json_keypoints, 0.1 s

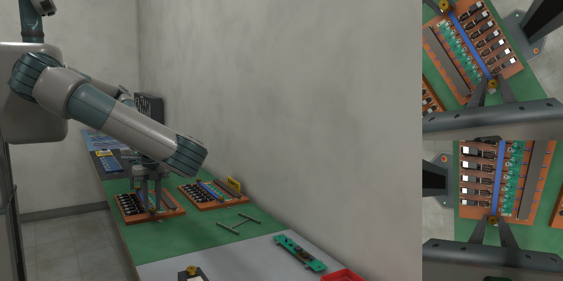R 399 -75 47, 0 0 -100, 100 1 0, 31. L 385 159 49, -8 -19 -98, -93 36 0, 31. Base. Camera 153 -1203 565, 38 90 -22, 92 -39 1
{"right": {"points": [398.6, -74.0, 167.2, 373.4, -74.8, 47.2, 424.5, -74.3, 47.3]}, "left": {"points": [394.7, 182.0, 166.1, 361.5, 168.1, 48.8, 409.1, 149.6, 48.6]}, "base": [0.0, 0.0, 0.000]}

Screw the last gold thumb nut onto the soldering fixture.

{"right": {"points": [400.4, -73.4, 167.5, 378.2, -87.5, 47.7, 421.6, -60.7, 47.3]}, "left": {"points": [384.1, 183.2, 166.3, 362.7, 154.1, 49.0, 413.0, 162.8, 48.8]}, "base": [-0.1, 0.1, 0.000]}
